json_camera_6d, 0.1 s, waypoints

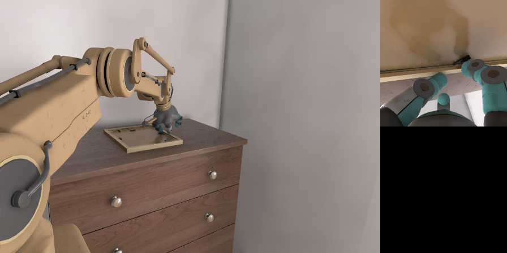R -90 12 1133, 11 76 64, -21 -61 76, 40, tips 0 -5 116, 35 20 120, -40 23 120. Camera 340, 5 -97 -25
{"arm": {"position": [-0.090, 0.012, 1.133], "rotation": [-0.971, 0.220, -0.091, -0.210, -0.613, 0.761], "gripper": 0.040, "thumb": [0.000, -0.005, 0.116], "index": [0.035, 0.020, 0.120], "middle": [-0.040, 0.023, 0.120]}}

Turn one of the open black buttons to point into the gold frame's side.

{"arm": {"position": [-0.090, 0.017, 1.134], "rotation": [-0.970, 0.223, -0.093, -0.214, -0.611, 0.762], "gripper": 0.051, "thumb": [0.000, -0.022, 0.125], "index": [0.035, 0.020, 0.120], "middle": [-0.040, 0.024, 0.121]}}
